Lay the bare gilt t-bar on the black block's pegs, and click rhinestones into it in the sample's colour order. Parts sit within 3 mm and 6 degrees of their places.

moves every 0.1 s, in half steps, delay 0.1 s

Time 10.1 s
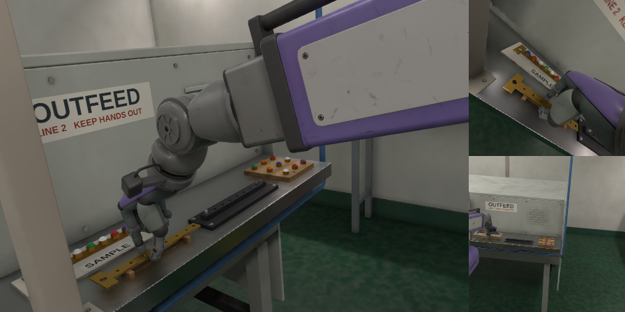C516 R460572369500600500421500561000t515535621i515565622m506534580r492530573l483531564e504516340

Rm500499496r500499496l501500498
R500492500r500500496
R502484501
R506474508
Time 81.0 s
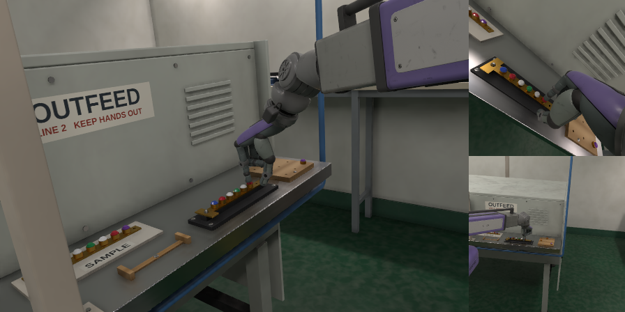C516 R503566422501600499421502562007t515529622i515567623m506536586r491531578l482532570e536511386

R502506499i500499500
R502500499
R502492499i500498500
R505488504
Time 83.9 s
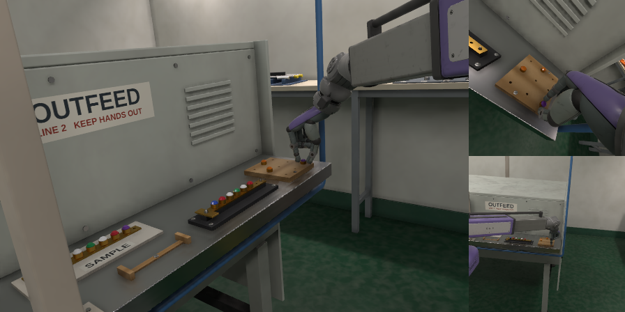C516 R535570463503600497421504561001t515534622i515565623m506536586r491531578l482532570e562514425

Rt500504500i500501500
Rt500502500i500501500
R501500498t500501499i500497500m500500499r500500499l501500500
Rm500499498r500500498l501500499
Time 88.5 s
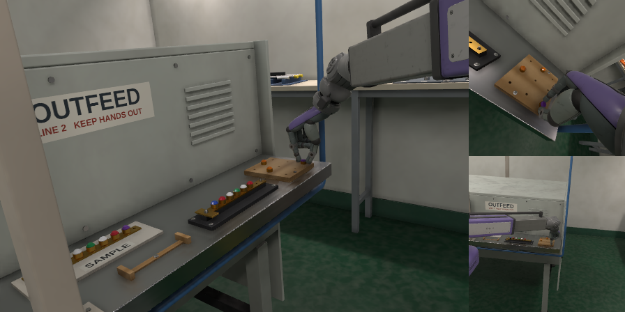C516 R535570463503600497421504561000t515535622i516563622m507536587r492531578l482533570e561514426

Rt500502499i500501500r500500499
R501500498t500501499i500497500m500500499r500499498l501500499
Rt500501499m500499498r500499497l501499499
Ri500498500m500499497l501499498
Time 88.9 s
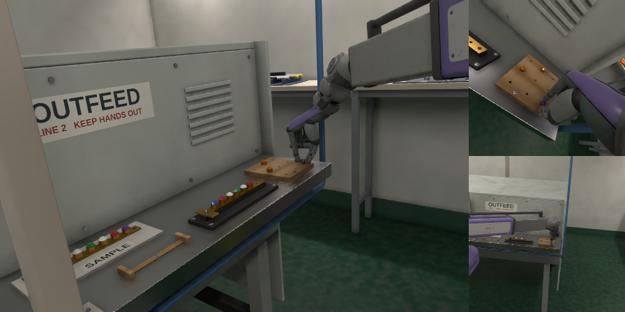C516 R535570463503600497421504561000t515537622i515566623m507536586r492531578l482532570e562515426

hold
Rr500500498
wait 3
R501500498
hold
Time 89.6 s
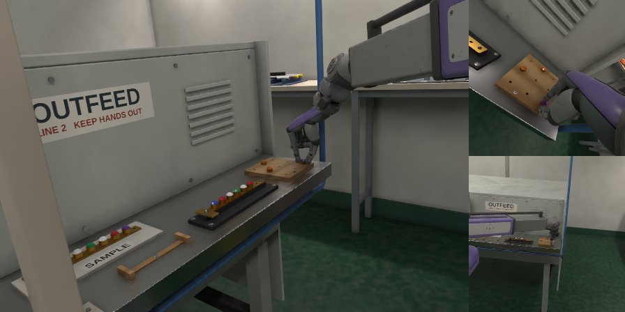C516 R535570463503600497421504561000t515537622i515565623m507535584r492531575l482531568e561515426

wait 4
R502500501
hold
hold
hold
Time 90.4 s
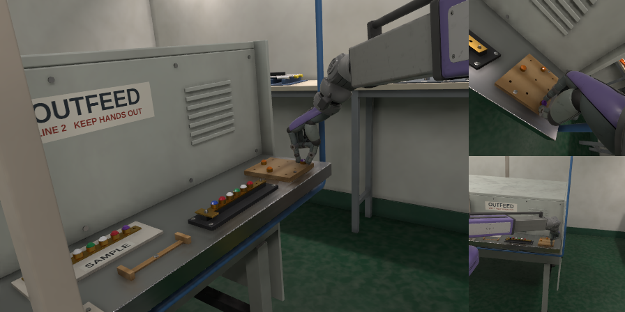C516 R535570463503600497421504561000t515537621i515565623m507535584r492531575l482531568e562515426

R501494498
R501488498
R499478498
R494470492
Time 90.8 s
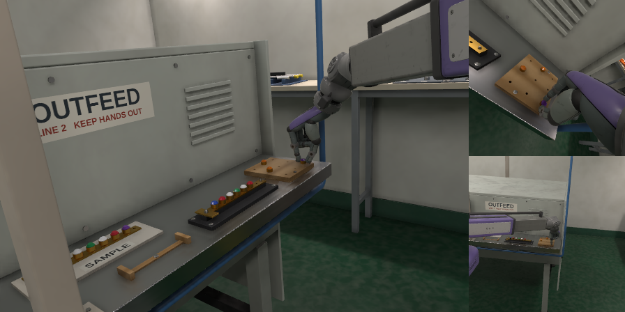C516 R536569463503600497421504561000t515537622i515565623m507535584r492531575l482531568e562513426

R478472475
R460478456
R445486437
R435494426
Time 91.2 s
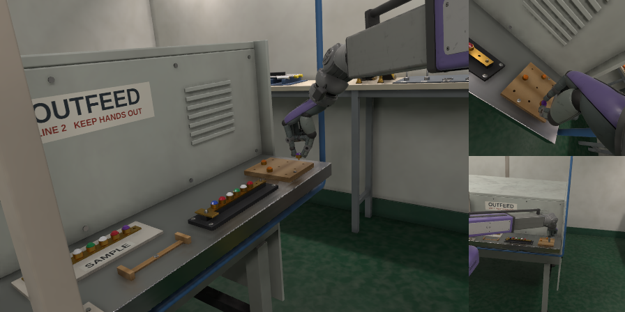C516 R530564457503600498421504561000t515537622i515565623m507535584r492531575l482531568e555509417

R432498423
R430498423498500499500
R435498428
R444498439500500500500
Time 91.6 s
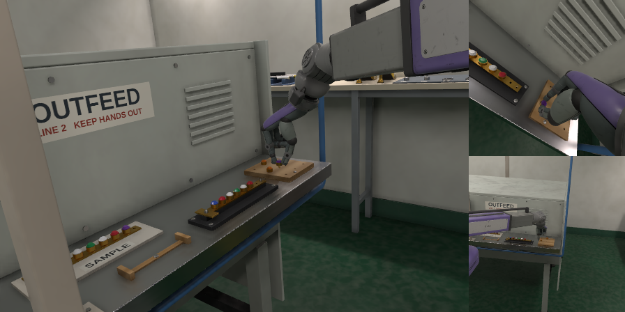C516 R517563443504600497421505561000t515537622i515565623m507535584r492531575l482531568e546509406

R457500451
R467500462
R478498473
R486498484
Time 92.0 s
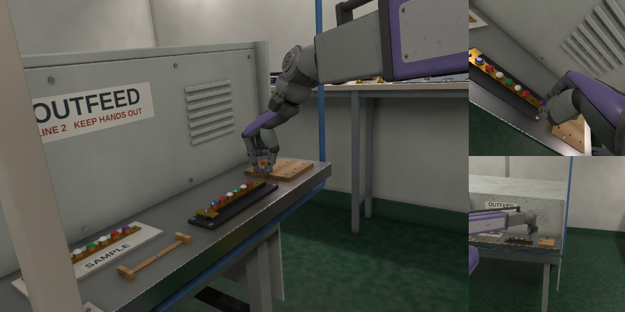C516 R507564432504600498421505562000t515537622i515565623m507535584r492531575l482531568e538509396

R494498492
hold
hold
hold
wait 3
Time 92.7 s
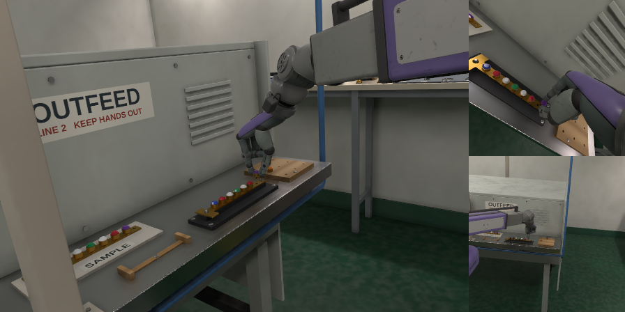C516 R505564430504600497421505561000t515537622i515565623m507535584r492531575l482531568e537508394

R499502498
R497506495
R497508495
R501506498
R500504500
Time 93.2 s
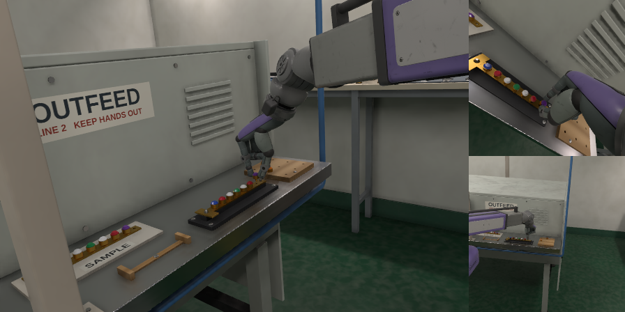C516 R505565429504600497421505561000t515537622i515565623m507535584r492531575l482531568e536510393

R500504500
R500506500
R502506499
R502504499
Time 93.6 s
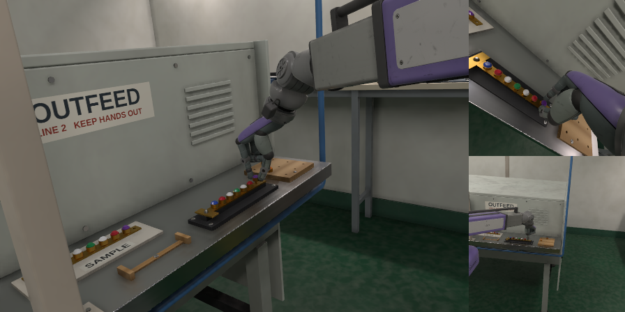C516 R505566429504600497421505561000t515537622i515565623m507535584r492531575l482531568e536511393

hold
hold
hold
R500500500
Rt501500500i500499500r500500501
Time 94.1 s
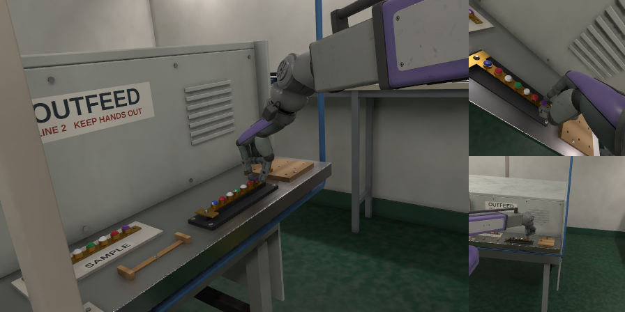C516 R505567429504600497421505561000t515537622i515565623m507535584r492531575l482531568e536511393

R501500498t500499500i500501500r500500501
Rr500500499
Rt500498500i500502500r500500499
Ri500502500
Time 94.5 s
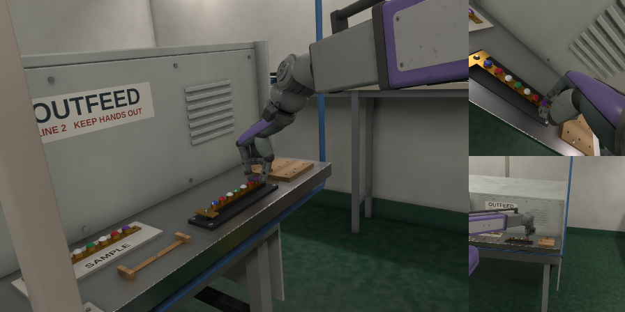C516 R505567429504600497421505561000t515536622i515566623m507535584r492531576l482531568e536512393

R500494500t500494500i500503500m500500501r500500501l500500501
R502488501t500494500i500501500m500501502l500501502
R505484495i500499500m500501502r499500501
R508482492t500497500m500501502r499501501l500501502
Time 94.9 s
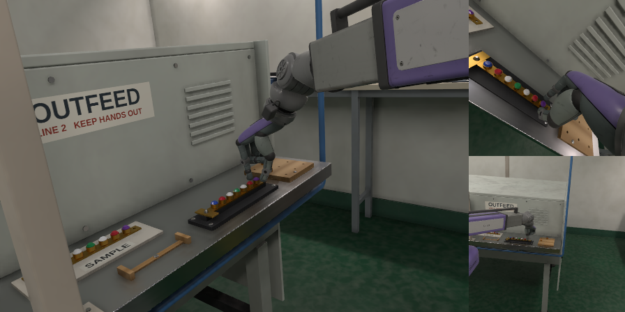C516 R505566429504600497421505561005t515532622i515568623m507535584r492531577l482531568e536511393

R513486489
R516494488
R511500491
R504506495
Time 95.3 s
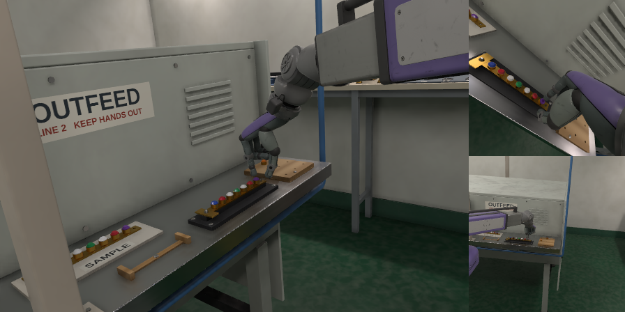C516 R507564427504600497421504561007t515529622i515567623m507536586r491532578l482532570e538509391

R500512500
R500516500
R500520500
R502526501
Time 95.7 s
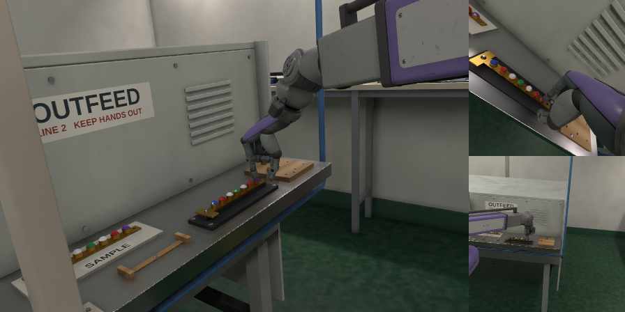C516 R507565427503600498421504562008t515529622i515567623m507536586r491532578l482532570e539510391

R502524499i500499500
hold
R502524499
hold
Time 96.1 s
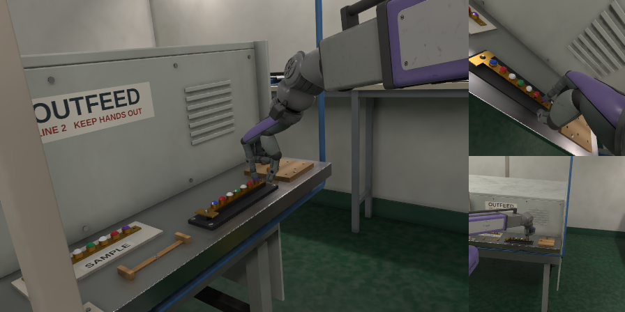C516 R507566427502600499421502562007t515529622i515567623m507536586r491532578l482532570e539511391

R502522499
R502516499
R502508499
R502500499
R504492499
R506488502
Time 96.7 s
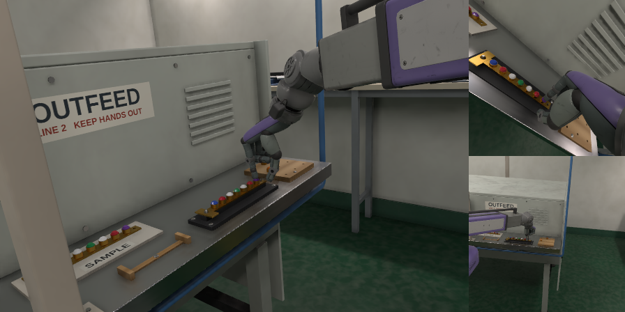C516 R507565427503600498421503562008t515529622i515567623m507536586r491532578l482532570e539510391

R507486506
R505478505
R502466499t500498500i500502500
R504452486t500495500i500505500
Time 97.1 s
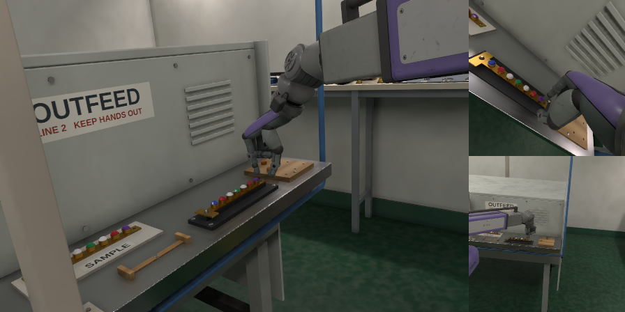C516 R508561428504600497421504561007t515529622i515566623m507536586r491532578l482532570e540506391

R506442477t500498500i500502500
R510442463t500497500i500503500
R512448456t500494500i500506500
R511458459t500491500i500509500
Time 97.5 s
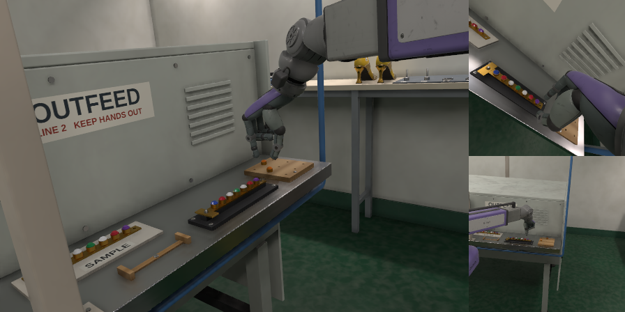C516 R509551423504600498421504562012t515525622i515569623m507536586r491532578l482532570e541498387

R508466469t500489500i500511500
R506478479t500490501i500510500
R506486487
R504492495t500496500
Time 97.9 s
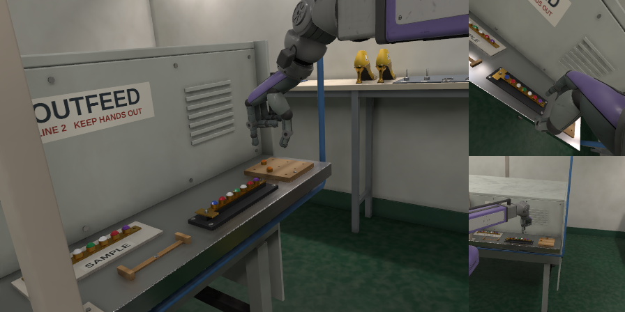C516 R511544416504600498421504562030t515514622i515582623m507536586r491532578l482532570e543492380

hold
R501500498
R501500498
hold
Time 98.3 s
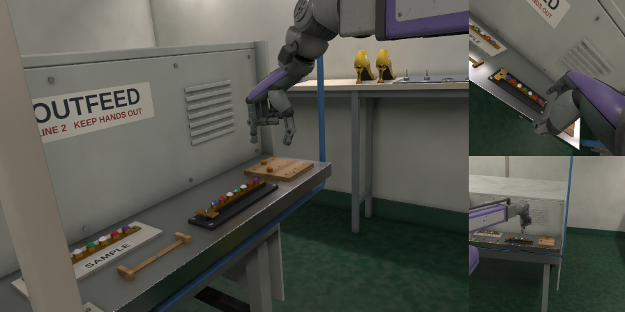C516 R511543416504600497421505561035t515510622i515585623m507536586r491532578l482532570e543492379

hold
hold
hold
hold
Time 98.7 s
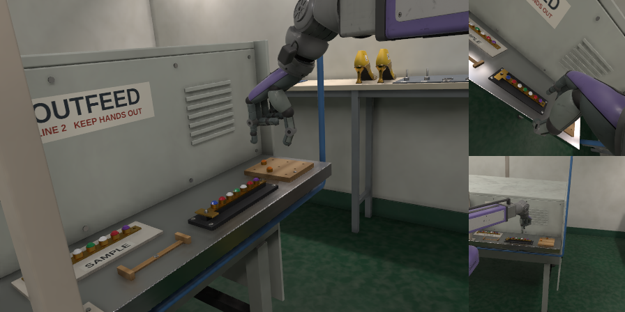C516 R511543416504600497421505561035t515510622i515585623m507536586r491532578l482532570e543492379

hold
hold
hold
hold
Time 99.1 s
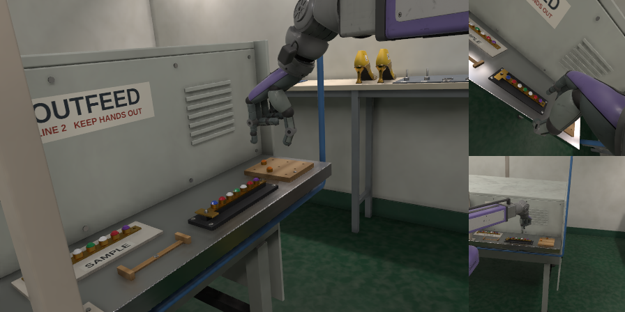C516 R511543416504600497421505561035t515510622i515585623m507536586r491532578l482532570e543492379

done
